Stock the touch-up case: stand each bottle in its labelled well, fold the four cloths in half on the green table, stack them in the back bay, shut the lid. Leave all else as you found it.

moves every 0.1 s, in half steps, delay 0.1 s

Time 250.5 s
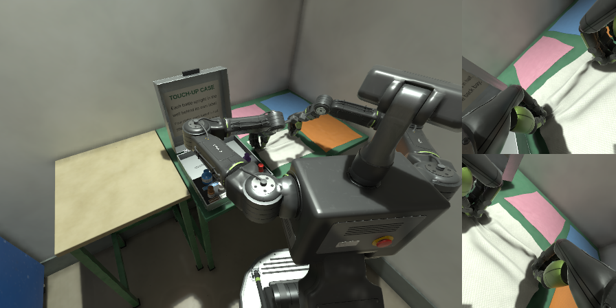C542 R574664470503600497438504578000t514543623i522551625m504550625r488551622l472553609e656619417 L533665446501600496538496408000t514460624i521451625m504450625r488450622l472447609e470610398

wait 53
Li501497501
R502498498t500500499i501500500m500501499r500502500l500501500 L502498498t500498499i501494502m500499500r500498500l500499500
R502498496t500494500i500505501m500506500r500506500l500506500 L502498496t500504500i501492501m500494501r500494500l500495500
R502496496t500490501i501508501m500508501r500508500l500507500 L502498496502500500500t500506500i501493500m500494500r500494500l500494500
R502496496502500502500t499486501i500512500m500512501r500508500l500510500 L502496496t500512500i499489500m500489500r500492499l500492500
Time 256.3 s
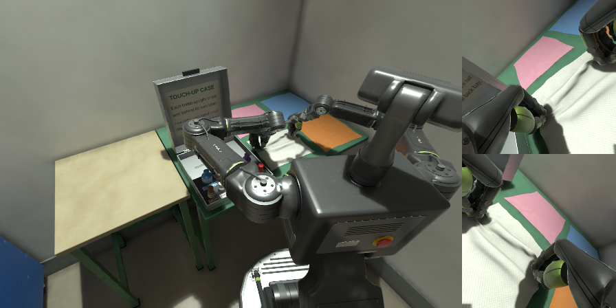C542 R574664470503600497437504578000t514542623i523552626m504551625r488553622l472554609e657619417 L533665446501600496538496408000t514459624i522446627m504449625r488448622l472446609e470610398

Rt500492501i499508500m500507500r500507500 Lt500505500i499495499m500495500r500495500l500495500
Rt500492501i499508500m500508500r500508500l500507500 L502496496t501508500i499491499m500491500r500491500l500493500
R502498498t501495500i499505500m500506500r500507500l500506500 L502498496502500502500l500493500
Rt501494500i500506500m500506500r500507500l500507500 L502498496t501507500i500493499m500492500r500491500l500491500
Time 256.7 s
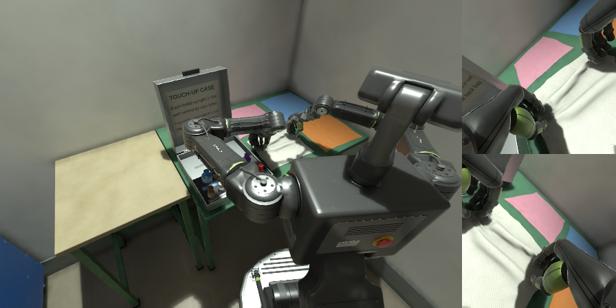C542 R574664469502600498437503578018t514530624i522563626m504562625r488562622l472564609e657619417 L533664446501600497538497408014t514468624i521438626m504439625r488439622l472438609e470610398

R502498496m500504500 L502498496r500495500
R502498496t501495500i500505500m500505500r500505500l500505500 L502498496t500505500i500495500m500494500r500494500l500494500
R502498498502500502500t500495501i499505500m500506500r500505500l500505500 L502498496t500505500i500495500m500495500r500495500l500495500
R502498498t501496501r500505500l500505500 L502498496t500506500i500495500m500495500r500494500l500495500
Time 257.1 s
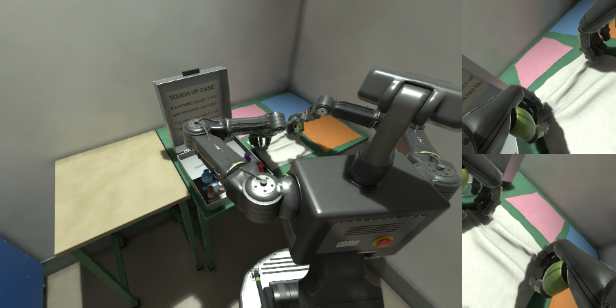C542 R575664469502600498437503578031t514524624i522570626m504569625r488570622l472571609e658619416 L534664445501600498538498408029t515475624i521431625m504431625r488431622l472429609e470610398

R502498496t500496501i499504500m500505500r500505500l500505500 L502498496t500506500i500495500m500495500r500495500l501495500
Rt500496500i500504500m500504500r500505500l500505500 L502496496502500500500t500505500i500495500m500495500r500495500l501495500
Rm500504500 L502496496t500505500i500495500m500495500r500495500l500495500
R502498496t500495500i500505500m500505500r500504500l500505500 Lt500505500i500495500m500495500r500496500l500495500
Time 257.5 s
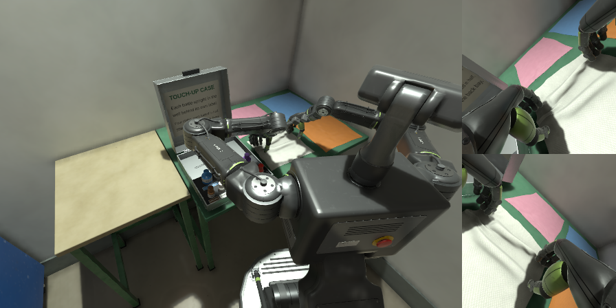C542 R575664469501600499437501578042t515519625i521575626m504575625r488576622l472578610e658619416 L534664445501600499538498408042t515482624i521425625m504425625r488424622l473422610e471610398

Rr500503500 L502500498m500496500r500496500
R502502498m500503500r500503500 L502504496
R500508498502500502500 L502508496
R500514498 L500512498
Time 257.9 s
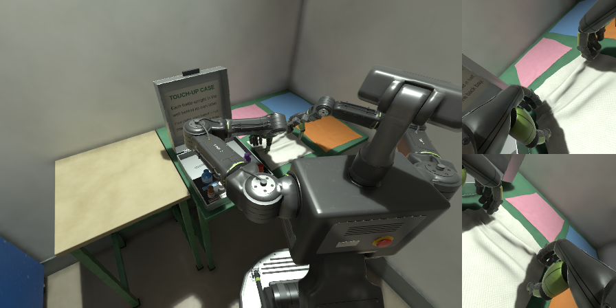C542 R575664469501600499437501578051t515514625i521580626m504580626r487580622l472582610e659620416 L534665444501600499538499408051t515486624i522420625m504420625r488419622l473417610e471610398

R500514498500500500500 L500514500502500502500
R502512498 L500514498
R500512498 L500512498500500500500
R500510498 L500510498
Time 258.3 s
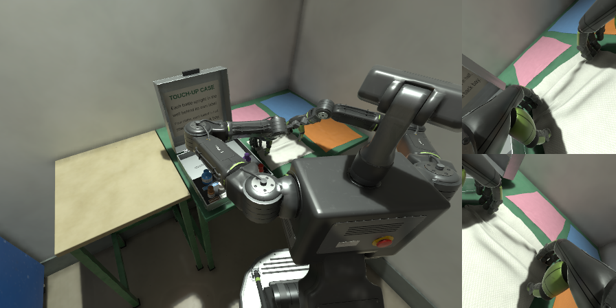C542 R575668468501600499437501578052t515514625i521580626m504580625r488581622l472582610e659621415 L534668444500600500538500408052t515486624i522420625m504419625r488419622l473417610e471612398

R502512498 L500508500
R502512500i500501499 L500508500
R502514500t500499499r500502500 L500510498i499499500
L500512498
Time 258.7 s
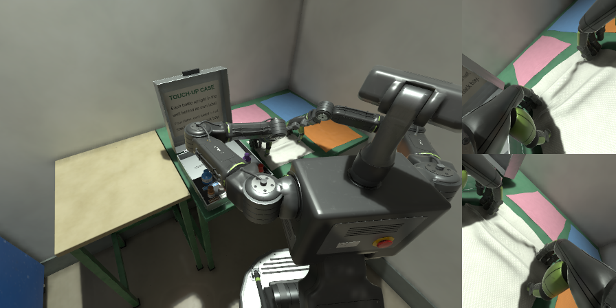C542 R575669468500600500437500578051t515514625i521580626m504580625r488580621l472582610e659622415 L534669444500600500538500408052t514487624i521421625m504420625r488419622l473417610e471613398

Rt501499499r499503501 Lt501500501i500498501
Rm500502501 Lm500499501
Rt501500500 Li500498500
Ri501501501 Li500497500
Rt501501501i500500501m500501501r500496500l500497500 Lt501499500i500500499r500504500l500504500
Rt501507500i500497500m500499500r500493499l500495500 Lt501495499i500504499m500501500r500507500l500506500
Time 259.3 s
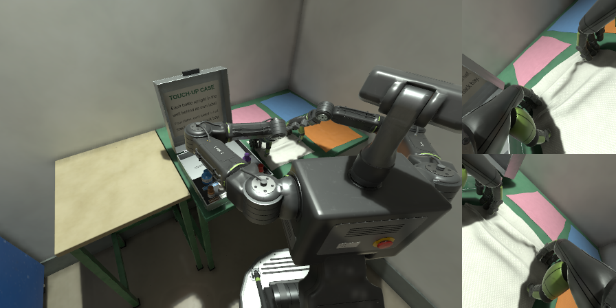C542 R575669468500600501437500578053t515513624i521580625m504580625r487582622l472582610e659623415 L534669444500600500538500408052t514486625i521420625m504420625r488419622l473417610e471613398

Rt501513499i500494499m500497500 Lt501488499i500507500m500503500
Rt501522497i500489499m500495500l500497500 Lt502479496i500511499m500505499
Rt502529494i500487498m500493499r500498500 Lt503471494i500513498m501508499l500501500
Rt502530494i500488498m500493499r500497500l501497500 Lt503473493i500515497m501509499r500503500l500503500
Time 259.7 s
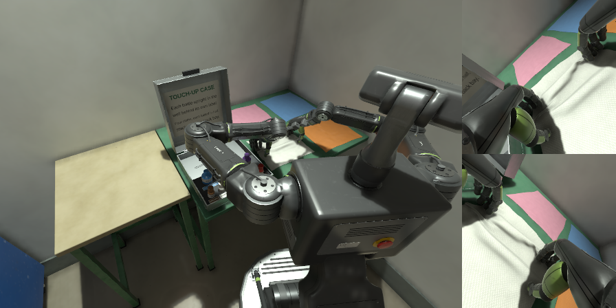C542 R575669468501600500437501578046t515515624i521575625m504578625r487576621l472578610e659622415 L534669444500600500538500408045t514482624i521424625m504420625r488425622l472423610e471613398

Rt502517496i500488498m500492499r500494500l501494500 Lt501488497m500508499r500505500l500506500
Rt500501501i500493499r500493500l500493500 Lt500501501i499510499m500506500r500507500l500507500
Rt499494503m500496501r500494500l500493500 Lt499506503i499506500l500506500
Rt499490503i500497500m500499501r500498500l500498500 Lt499509504i500500501m500503501r500502500l500502500
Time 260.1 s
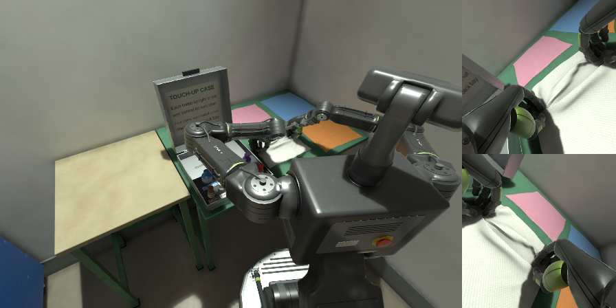C542 R575669469500600501437499578011t517543619i521569624m504569623r487570621l473572610e659623415 L534670445500600501539501408012t517458619i521435623m504427623r488430622l472428610e471613398

Rt499486503i500500501m500502501r500503500l500503500 Lt499513504i500495501m500502501r500497500l500497500
Rt499484503i500503501m500504501r500505500l500506500 Lt499515503i500493501m500501501r500495500l500494500
Ri500503501r500505500 Lt499512502i500493501r500495500
Rt499490502i500503501m499503501 Lt499511501i500494501
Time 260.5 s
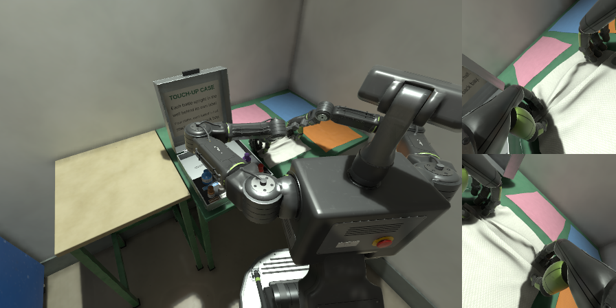C542 R575669469500600501437499578025t516530623i521570625m504570624r487570621l472572610e659623415 L534669445500600501538501408025t516469623i521432624m504426625r488430622l472428610e471613398

Rt499492502i500501501m499501501r500499500l500499500 L502510494496500498500t499508502i500497501m500505501r500501500l500501500
Rt499491502 Lt500504501m500500501r500504500l500504500
Rm500501501 Lt500495500i500501500m500501500
Rt499490501 Lt501489498i500505499m500502499r500503500
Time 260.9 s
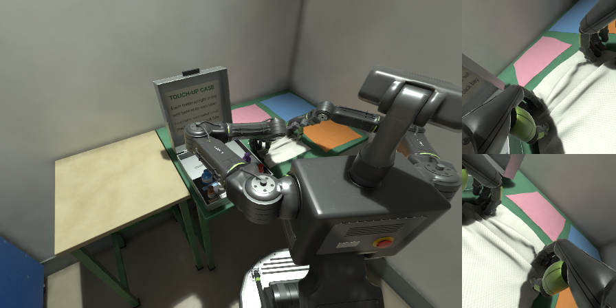C542 R575669469500600500437499578028t515527624i521570626m504571625r487571621l472574610e659623415 L534669445500600501539501408034t515476624i521428625m504426625r488429622l472427610e471613398

Rt500495501i500499500m500501501r500496500l500496500 L502512494t501485496i500508498m500504499
Rt500494501m500499501r500499500l500498500 Lt502478493i500512497m500506498
Rt500496501r500497500l500496500 Lt502482494i500514497m500507499r500501500l500501500
Rt500507499i500494499m500498500r500496500l500495500 Lt501486495i500513497m500507499l500502500
